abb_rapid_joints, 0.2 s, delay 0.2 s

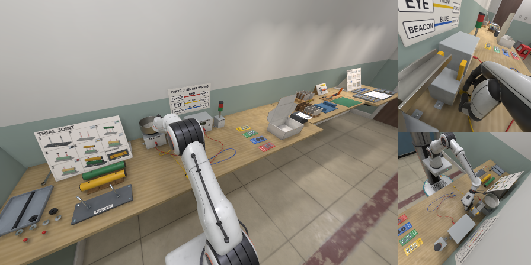R joints -3 42 78 -66 62 112, 812 -98 38, 35 1 -94, 1 -100 0, 0, tips 23 53 155, 27 80 156, 9 64 89, -14 62 80, -31 59 73. Torso joints 426. Base. Camera 19 118 707, 71 -35 -60, -44 -90 0
MoveAbsJ [-2.9,42.5,78.1,-66.5,62.0,111.6], vmax, fine, tool0;
g_MoveTo 0.0;
Set_thumb [22.5,52.9,154.7];
Set_index [27.1,80.0,156.3];
Set_middle [9.2,64.1,89.5];
Set_ring [-14.3,61.7,79.6];
Set_little [-31.2,59.2,72.5];
Set_torso [426.1];
Set_base [0.0,0.0,0.0];

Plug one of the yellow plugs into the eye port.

MoveAbsJ [-3.1,44.2,74.8,-66.1,63.0,109.9], vmax, fine, tool0;
Set_thumb [27.2,73.8,143.6];
Set_index [30.1,58.2,142.6];
Set_middle [9.2,63.3,89.4];
Set_ring [-14.5,61.9,79.2];
Set_little [-30.6,59.1,72.2];
Set_base [0.0,0.1,0.0];
